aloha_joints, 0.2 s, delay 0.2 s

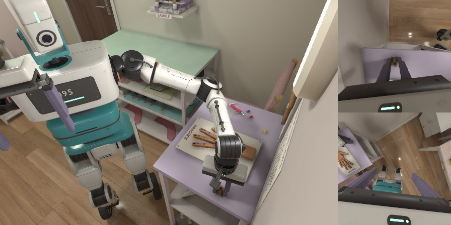R joints 151 9 -114 75 -30 98 -122, 372 -26 422, 0 0 -100, 0 -100 0, 128. L joints 49 58 -45 88 69 -97 -21, 479 407 22, 0 0 -100, -67 -75 0, 26. Torso joints 379. Base. Camera 751 183 739, -70 18 -69, 32 94 -9
[0.859, 1.012, -0.789, 1.544, 1.209, -1.698, -0.364, 0.20, 2.635, 0.151, -1.983, 1.314, -0.527, 1.718, -2.131, 1.00, 0.379, 0.000, 0.000, 0.000]

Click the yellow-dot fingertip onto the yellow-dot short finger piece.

[0.860, 1.013, -0.788, 1.545, 1.210, -1.699, -0.364, 0.00, 2.635, 0.151, -1.983, 1.315, -0.527, 1.718, -2.131, 1.00, 0.379, 0.000, 0.000, 0.000]
